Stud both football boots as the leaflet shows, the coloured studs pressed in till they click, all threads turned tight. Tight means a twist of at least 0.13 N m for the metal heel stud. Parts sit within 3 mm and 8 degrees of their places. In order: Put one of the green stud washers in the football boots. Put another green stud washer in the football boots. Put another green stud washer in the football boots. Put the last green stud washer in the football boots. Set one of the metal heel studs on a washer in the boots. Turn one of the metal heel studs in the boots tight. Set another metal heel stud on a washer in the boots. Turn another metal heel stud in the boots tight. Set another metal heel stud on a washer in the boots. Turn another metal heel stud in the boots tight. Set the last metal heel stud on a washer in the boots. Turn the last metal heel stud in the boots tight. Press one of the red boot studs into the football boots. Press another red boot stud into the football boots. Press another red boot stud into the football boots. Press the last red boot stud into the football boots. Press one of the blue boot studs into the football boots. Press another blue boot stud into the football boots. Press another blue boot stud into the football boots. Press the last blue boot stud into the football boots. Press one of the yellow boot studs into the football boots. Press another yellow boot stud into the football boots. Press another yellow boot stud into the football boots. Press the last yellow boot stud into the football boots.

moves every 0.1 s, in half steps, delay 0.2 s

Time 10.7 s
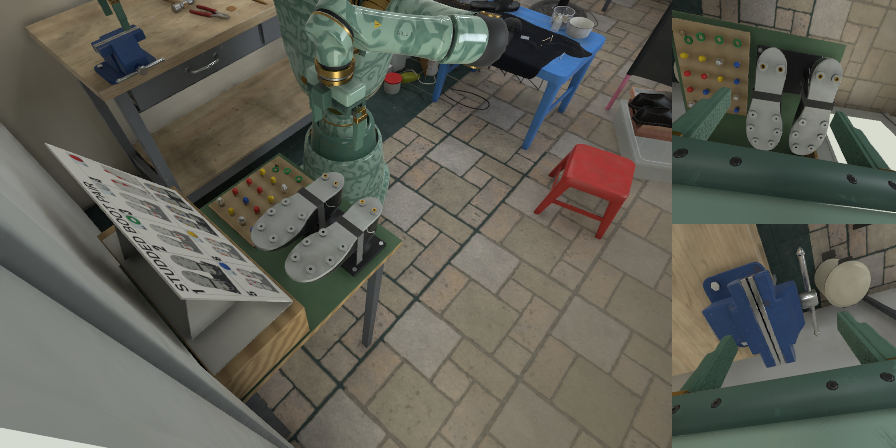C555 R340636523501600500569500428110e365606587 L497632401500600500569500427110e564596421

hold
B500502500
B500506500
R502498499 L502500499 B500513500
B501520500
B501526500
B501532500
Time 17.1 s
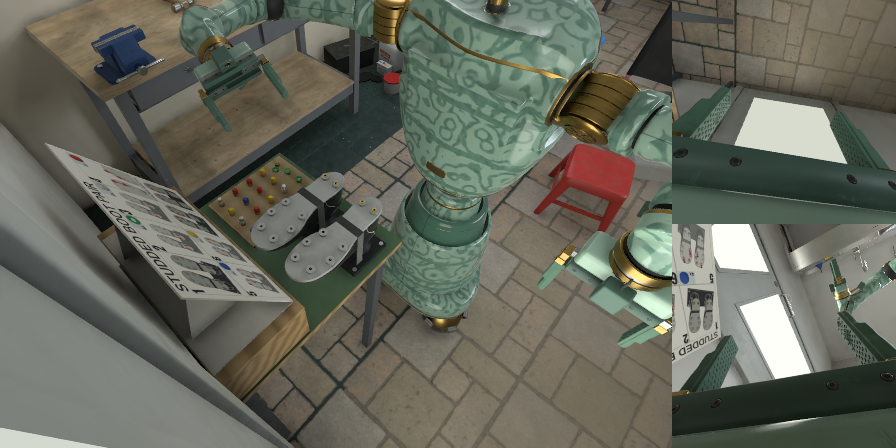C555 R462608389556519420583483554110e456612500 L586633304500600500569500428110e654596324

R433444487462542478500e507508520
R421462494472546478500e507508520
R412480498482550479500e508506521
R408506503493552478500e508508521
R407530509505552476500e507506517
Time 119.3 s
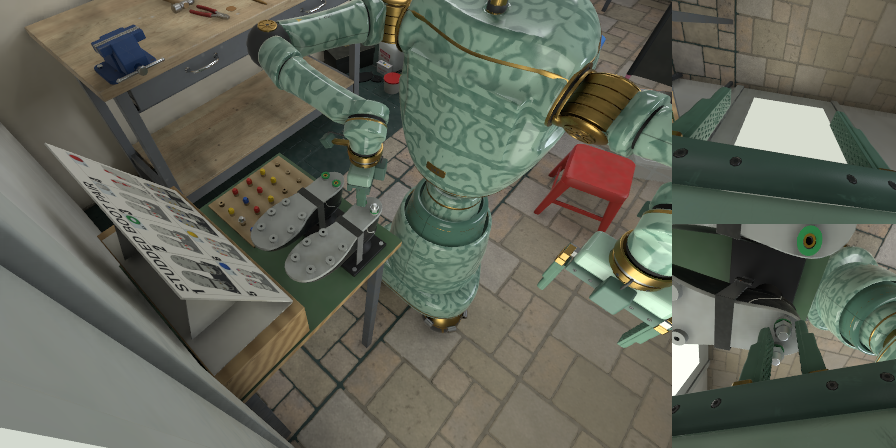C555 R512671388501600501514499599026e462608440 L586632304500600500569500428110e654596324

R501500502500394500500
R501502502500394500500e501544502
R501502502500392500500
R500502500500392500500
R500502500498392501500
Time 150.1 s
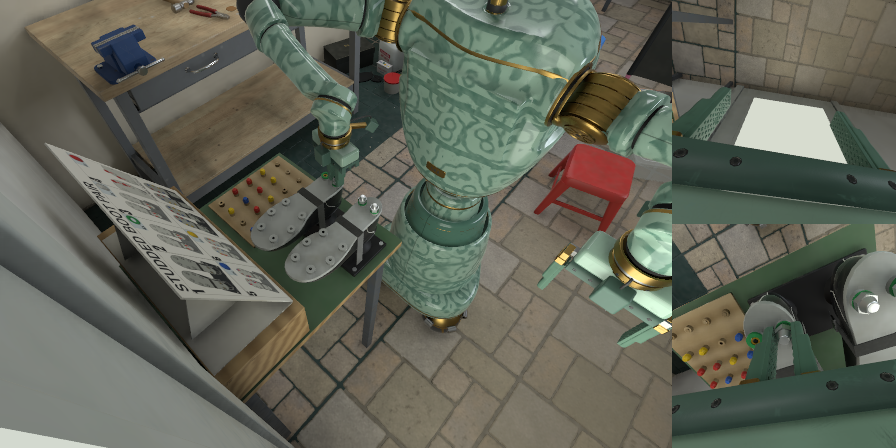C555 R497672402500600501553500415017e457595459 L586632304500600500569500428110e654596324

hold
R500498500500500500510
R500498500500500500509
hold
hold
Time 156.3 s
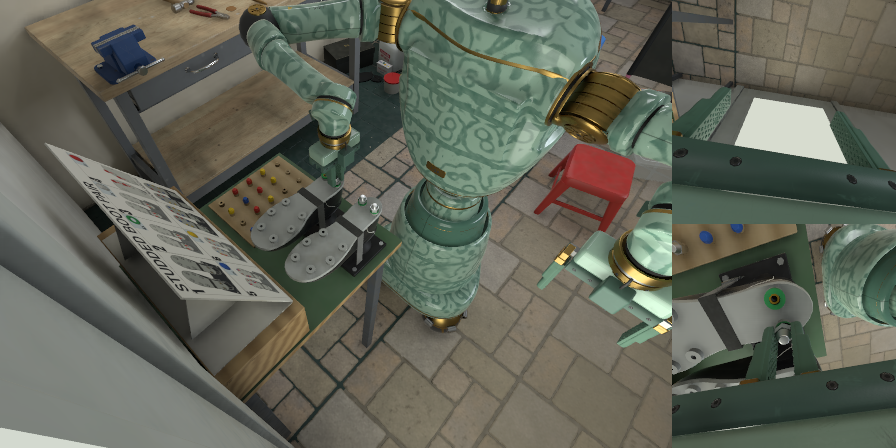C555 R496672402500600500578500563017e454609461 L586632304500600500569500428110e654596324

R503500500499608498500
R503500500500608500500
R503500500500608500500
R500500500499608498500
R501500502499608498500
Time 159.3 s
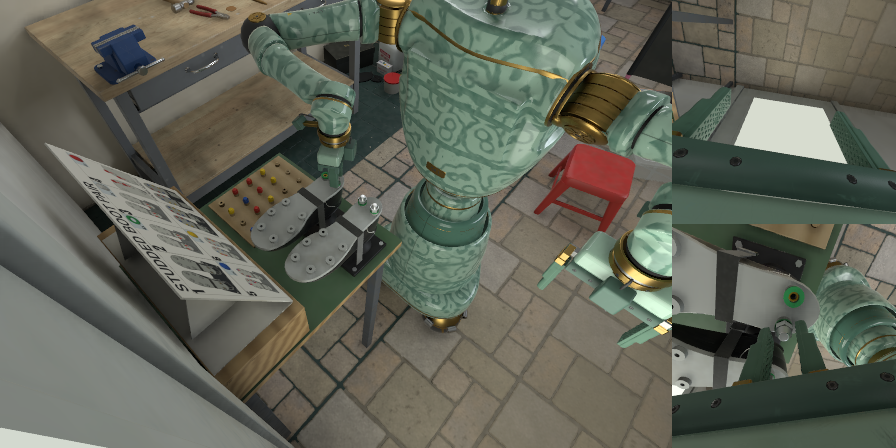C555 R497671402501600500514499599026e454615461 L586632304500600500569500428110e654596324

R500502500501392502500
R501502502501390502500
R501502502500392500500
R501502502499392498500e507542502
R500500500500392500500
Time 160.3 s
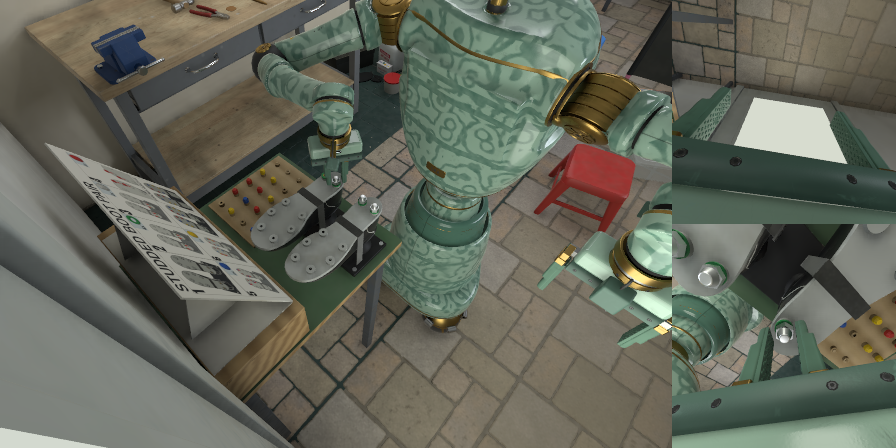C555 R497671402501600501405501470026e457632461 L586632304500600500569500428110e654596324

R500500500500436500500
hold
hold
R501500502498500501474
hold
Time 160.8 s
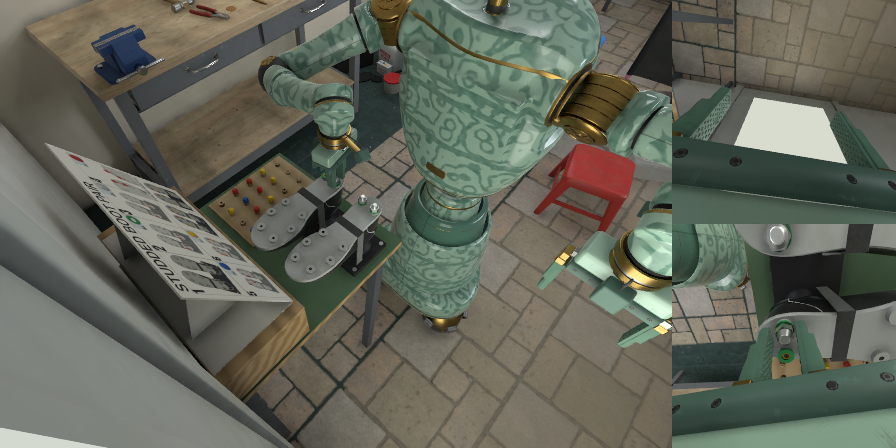C555 R497672402501600500445501416026e459639460 L586632304500600500569500428110e653596324

hold
hold
R501500502500508500500
R501500502500546500500
R501500502500586500500e492474503
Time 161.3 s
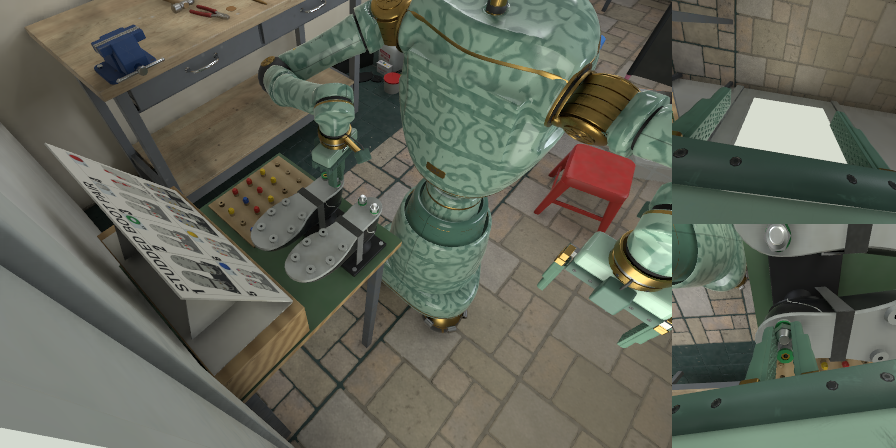C555 R497672402501600500445500416017e459639460 L586633304500600500569500428110e653596324

R501500502502604499500
R501500502502608499500
R502500503500608500500e490468503
R502500503500610500500
R502500503500608500500
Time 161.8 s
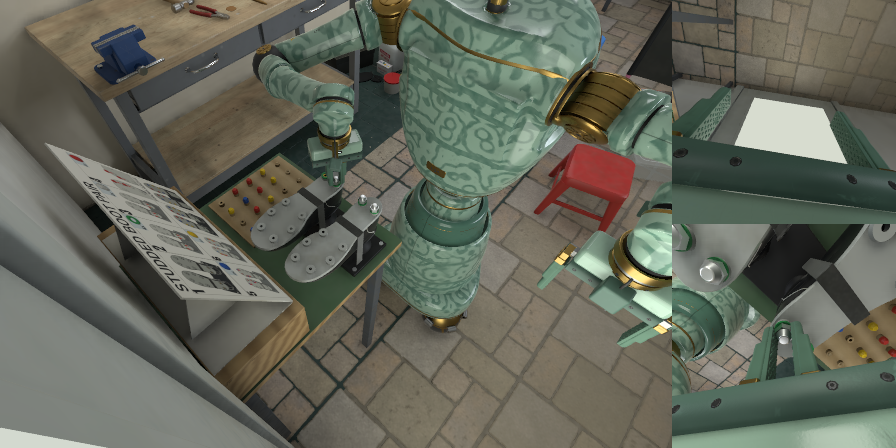C555 R497672402500600500401500484017e457632461 L586633304500600500569500428110e653596324

R502500503500608500500
R502500503502608499500
R502500503502610499500e496472501
R504500502500610500500
R504498502499610498500
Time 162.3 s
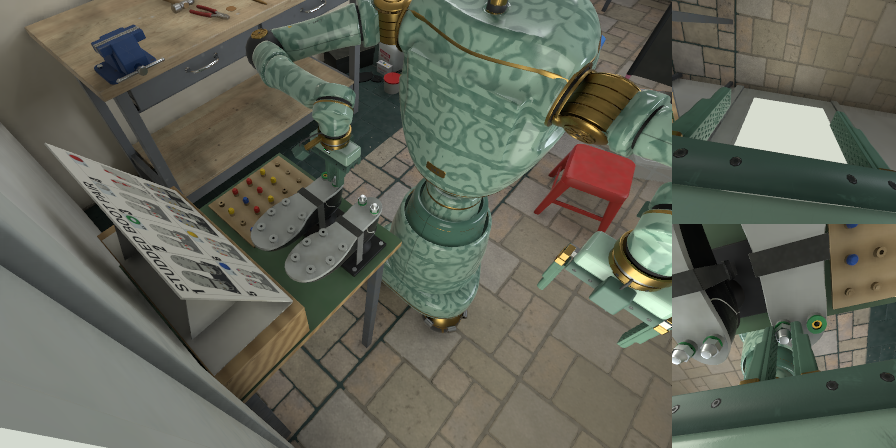C555 R497672402500600500433500574017e455623461 L586633304500600500569500428110e654596324

R504498502499608498500
R504498502500608497500
R503498500502608499500
R503498500500610500500
R503498500500606500500e500476497
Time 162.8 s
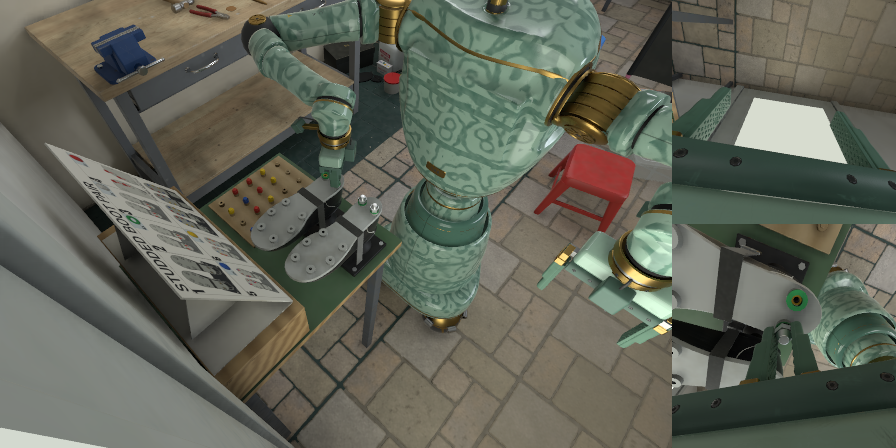C555 R496672402500600500528500596017e454615461 L586633304500600500569500428110e653596324

R503498500499606498500
R503498500499608498500
R503498500500608500500
R503498500500606500500
R503498500500608500500
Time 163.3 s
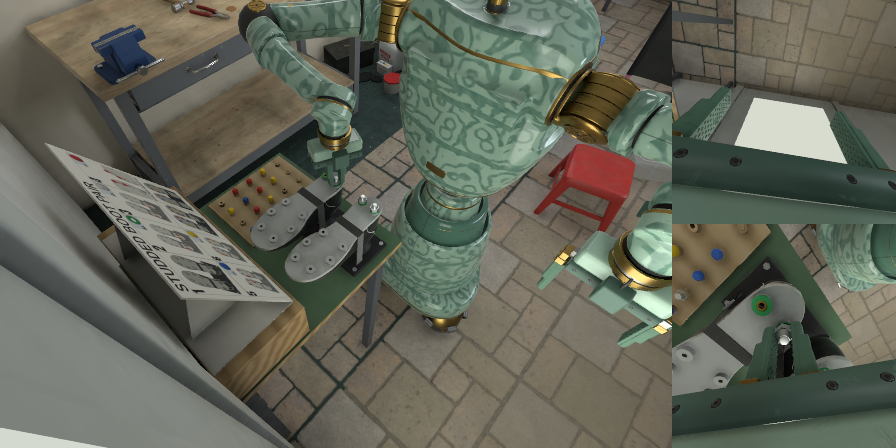C555 R497672402500600500596500528017e454607461 L586632304500600500569500428110e654596324

R501498502499608498500
R501498502499606498500
R501498502500606500500
R500498500500602500500
R500498500500564500500
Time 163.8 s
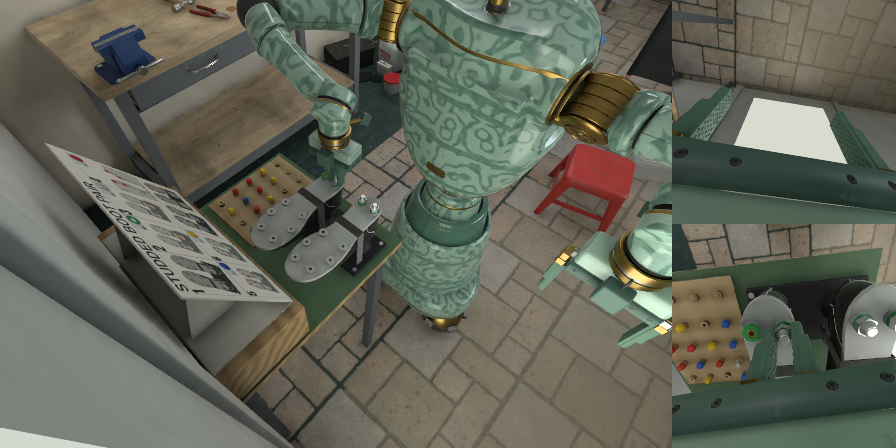C555 R497672402500600500575500434017e456599460 L586632304500600500569500428110e654596324

hold
hold
R501498502500500500500
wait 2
R501498502500500500510
R501498502500500500509
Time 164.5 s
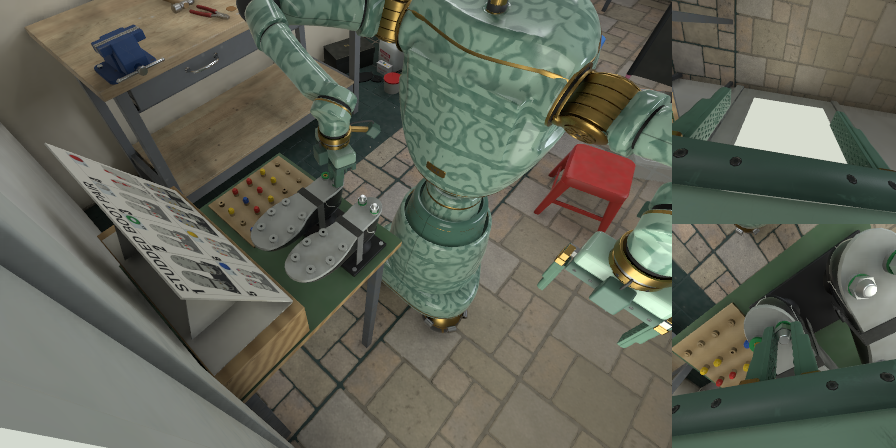C555 R497672402500600501544500410017e457595459 L586632304500600500569500428110e654596324

R500498500500492500500
R500500500500454500500e494522505
R500500500500416500500
R501498502500398500500
R501496502500392500500
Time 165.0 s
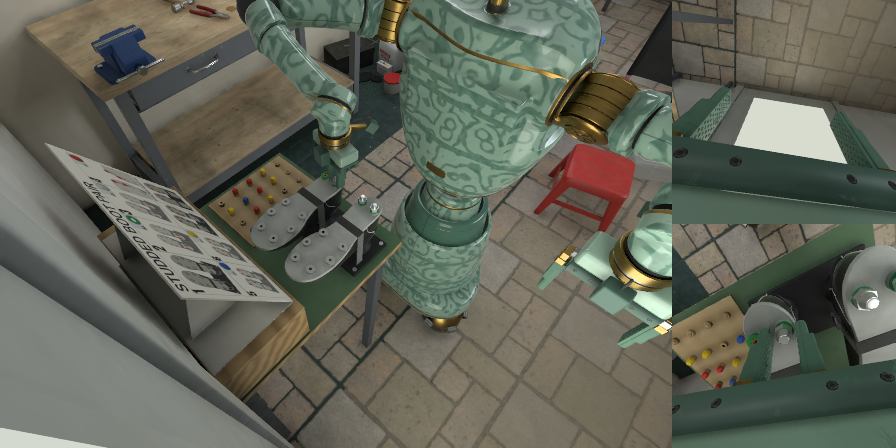C555 R497672402501600501564500423026e456597459 L586633304500600500569500428110e653596324

R501498502500392500500
R500498500500392500500
R500498500500392500500
R500498500500392500500
R501498502498392501500
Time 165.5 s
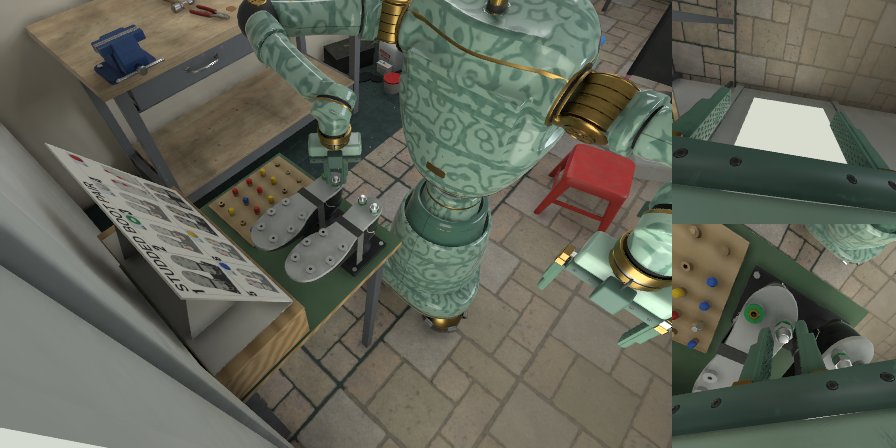C555 R497671402501600501599499512026e455604461 L586632304500600500569500428110e654596324

R501498502498394501500
R500498500500392500500e500534500
R500498500501392502500
R501500502500392500500
R501500502500394500500
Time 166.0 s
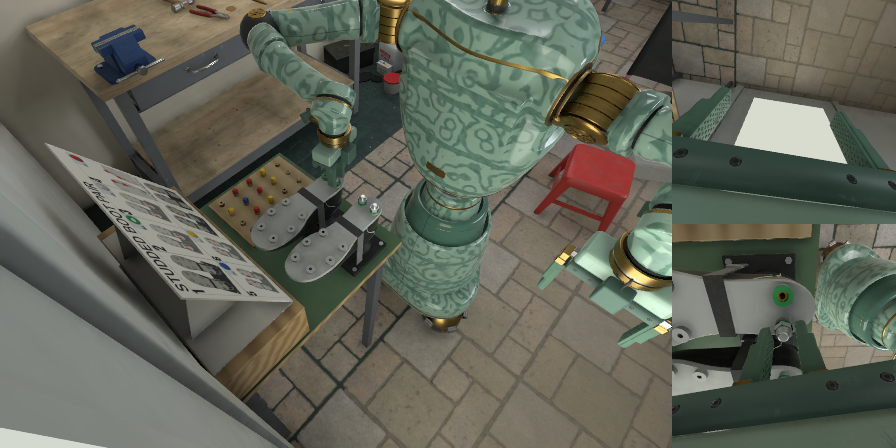C555 R497671402501600500542499591026e454612461 L586632304500600500569500428110e654596324

R500500500500394500500
R500500500498392501500e504536499
R501502502498390501500
R501502502500392500500
R500502500500392500500
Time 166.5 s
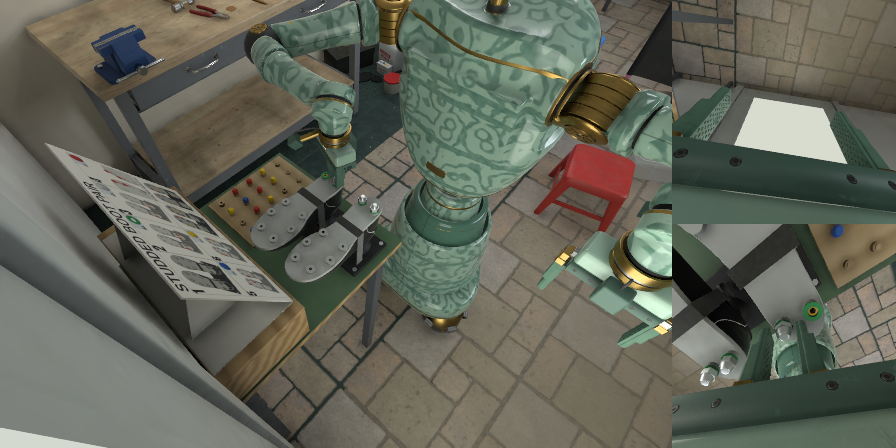C555 R497671402501600500446500584026e455620461 L586632304500600500569500428110e654596324

R500502500500392500500e506536498
R501502502500394500500
R501500502500394500500
R501500502498392501500e512538499
R501502502498394501500
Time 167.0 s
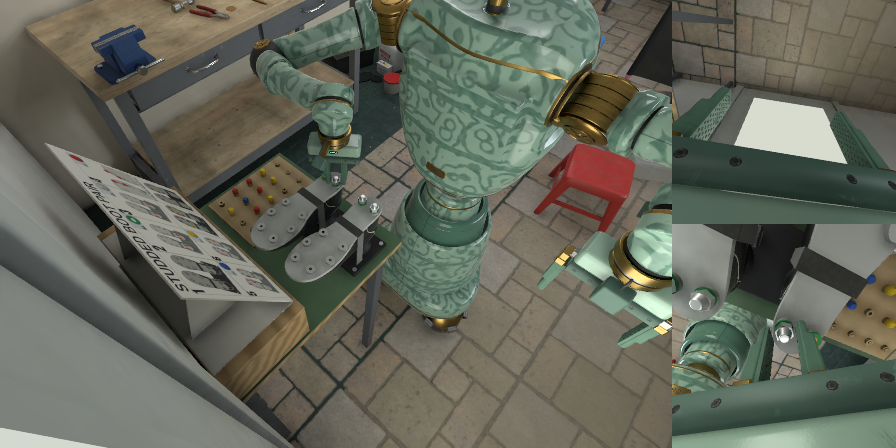C555 R497672402501600501400501500026e456629461 L586632304500600500569500428110e654596324

R500502500500392500500
R500502500500398500500
R502500499500438500500
R501500502501478502500
hold
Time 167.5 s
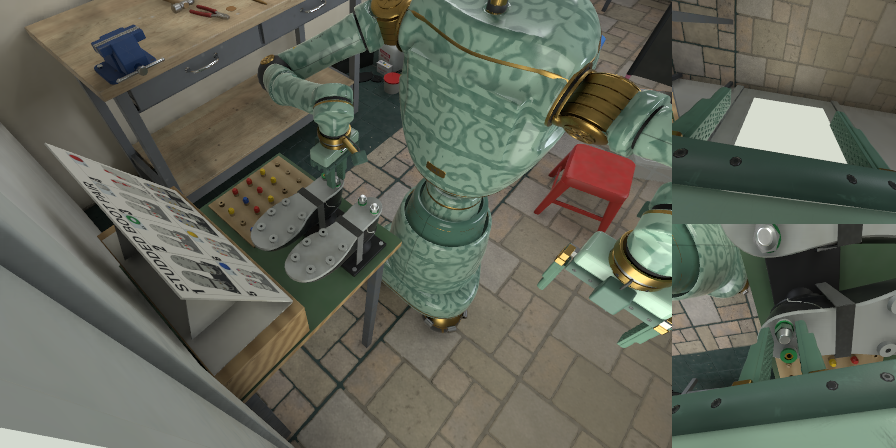C555 R497672402501600500442501419026e459639461 L586633304500600500569500428110e653596324

R500500500500500500474
R500498500
hold
hold
R501498502500508500500
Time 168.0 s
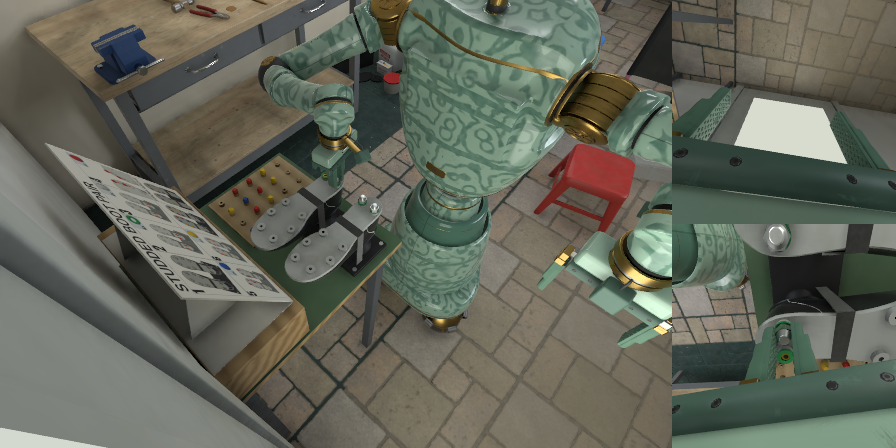C555 R497672402501600500445501416017e459639460 L586633304500600500569500428110e654596324

R501498502500546500500e497492502
R501498502500586500500
R501498502500604500500
R501498502500608500500
R502498503500610500500e490468503
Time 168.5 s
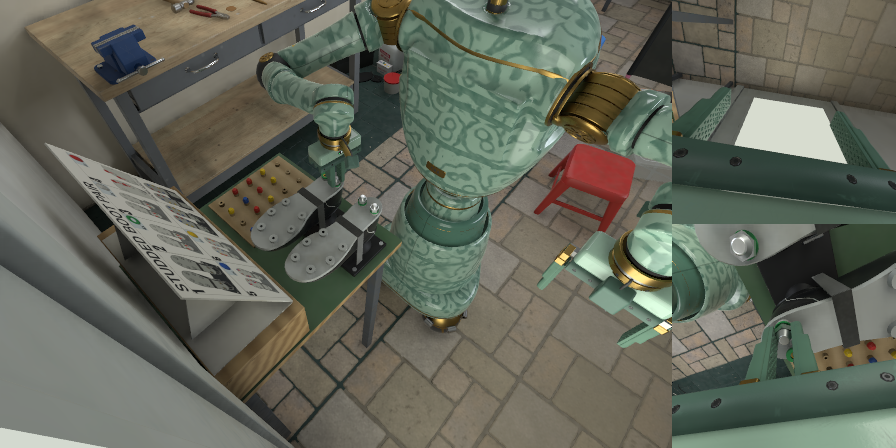C555 R497672402501600500416501446017e459637461 L586632304500600500569500428110e653596324

R502498503500608500500
R502498503500608500500
R502498503500608500500
R502498503500610500500
R502498503500610500500
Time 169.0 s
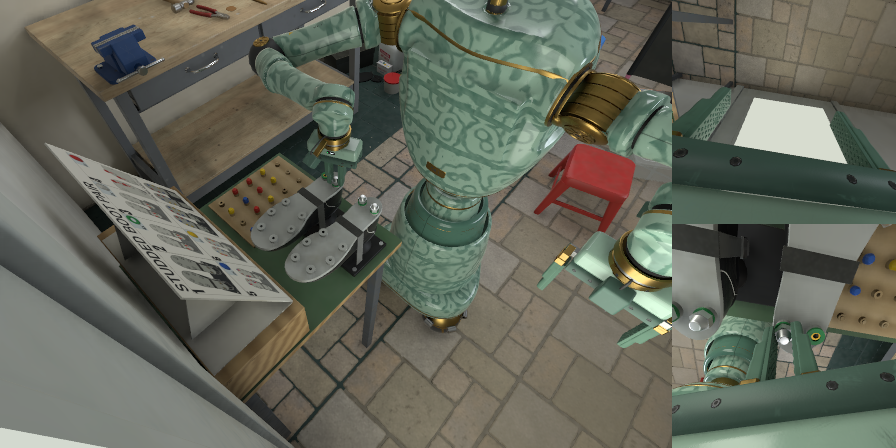C555 R497672402500600500409500542017e456628461 L586632304500600500569500428110e654596324

R504498502502608499500e496472498
R504498502502610499500
R504498502500608500500
R504498502499608498500
R504498502499608498500
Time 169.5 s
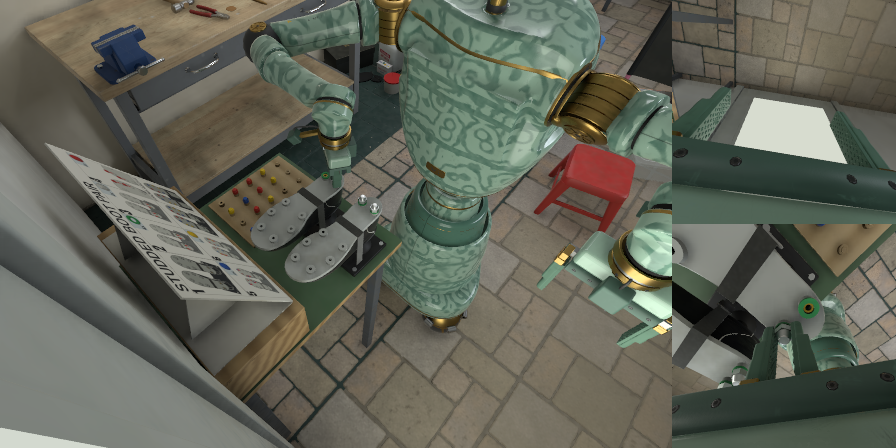C555 R496672402500600500488500599017e454619461 L586632304500600500569500428110e653596324

R503498500499610498500
R503498500500608500500
R503498500500608500500e500476497
R503498500499608498500
R503498500499608498500
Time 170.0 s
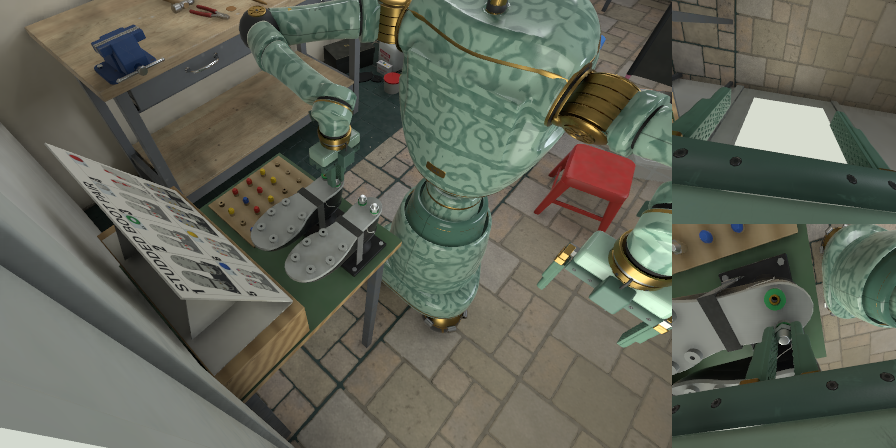C555 R496672402500600500577500563017e454610461 L586632304500600500569500428110e653596324

R503498500500606500500
R503498500500608500500
R503498500499608498500
R501498502499608498500
R500498500500608500500
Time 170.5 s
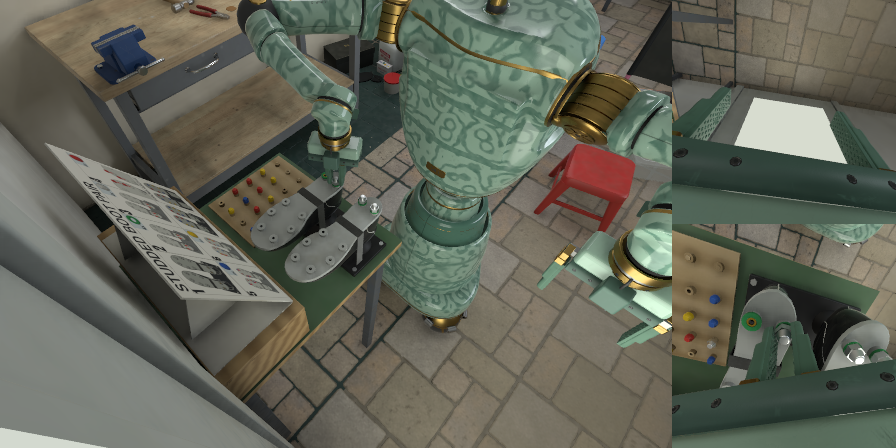C555 R497672402500600501595500468017e455603460 L586632304500600500569500428110e653596324

R500498500500602500500
R500498500500566500500
R501498502500526500500
hold
hold
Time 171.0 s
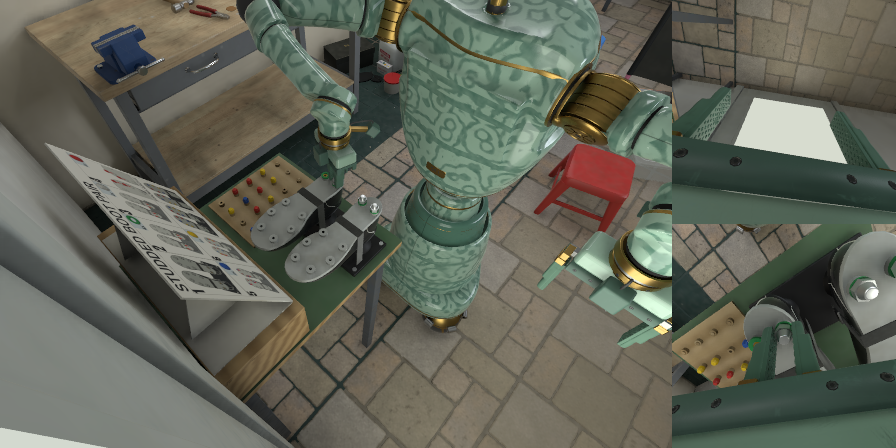C555 R497672402500600501546500411018e456596459 L586632304500600500569500428110e654596324

R501498502500502500510
R501498502500502500507
R500496500
R500484500
R500468500500498500500
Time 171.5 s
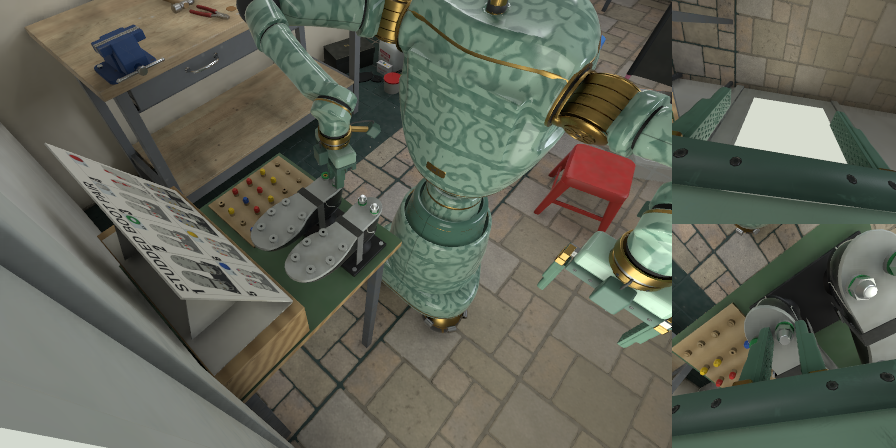C555 R497672402501600501545500411025e457595459 L586632304500600500569500428110e654596324

R501456502500484500500
R501452502500466500500
R500468500500434500500e496510508
R500488500500404500500
R498500501500390500500
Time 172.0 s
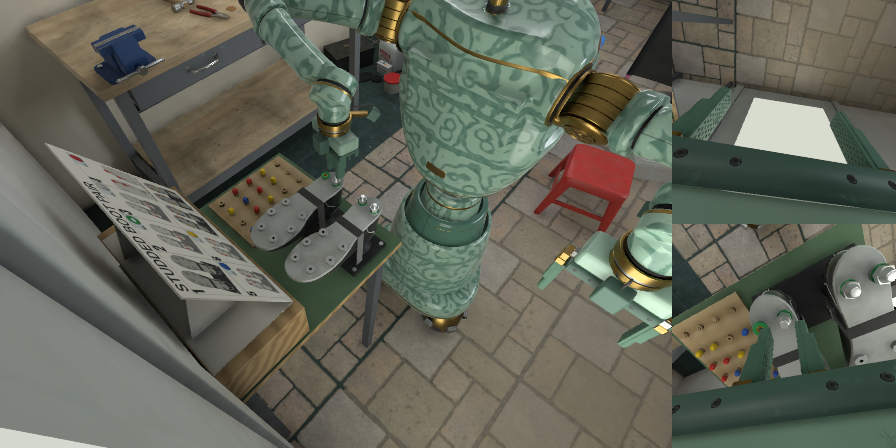C555 R497663402500600500560500420025e457591461 L586632304500600500569500428110e653596324

R501500502500388500500
R501500502501390502500
R501500502501388502500
R500500500500388500500
R497500500500394500504e496540501
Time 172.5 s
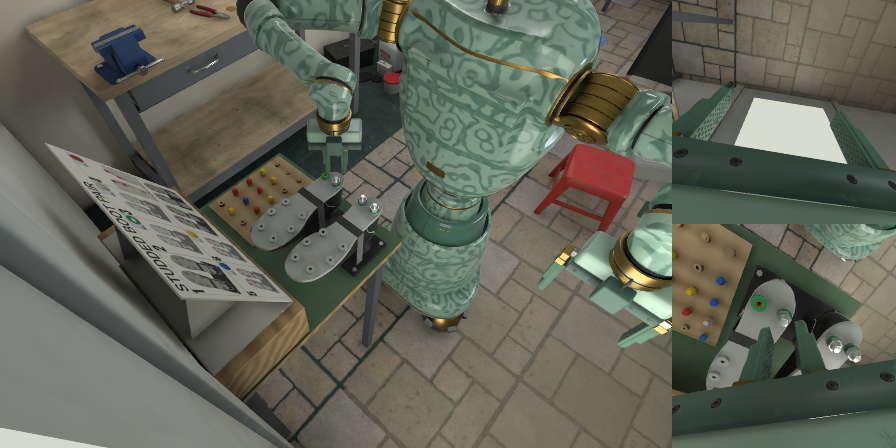C555 R497662402500600501600500509025e455599462 L586632304500600500569500428110e654596324

R482500499500426500500
R460498497500460500500
R429496495500476500500
R405496493498480501500
R391494490498478501500
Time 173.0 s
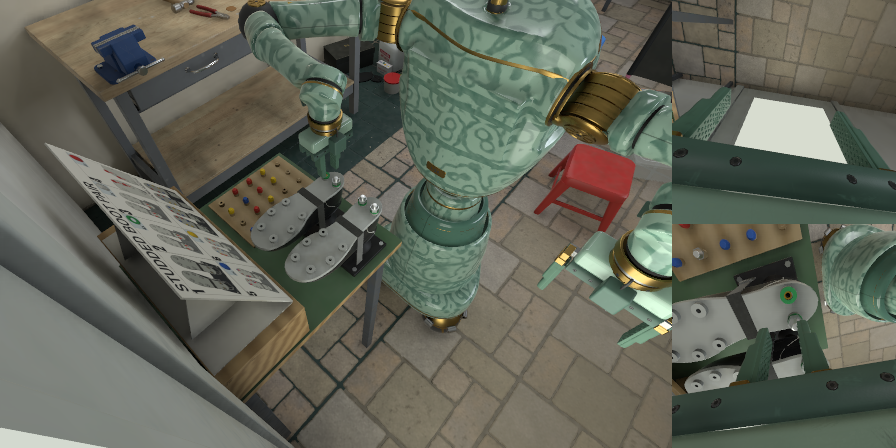C555 R491662401501600501570499571029e454608463 L586632304500600500569500428110e654596324

R391496490500478500500
R391502490501480502500
R399514490500480503500
R420546492500480503500
R444578494498480501500
